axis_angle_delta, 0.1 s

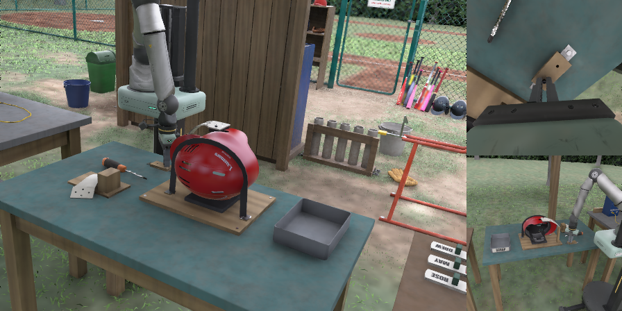R 295 309 25, 0 0 -100, -69 -72 0, 8. Base. Camera 1489 1198 656, -83 -43 -37, -49 87 8

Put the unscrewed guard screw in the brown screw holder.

rotation: 0.00 0.00 -1.00 0.5; gripper: 2.3
base: 0.0 0.0 0.0
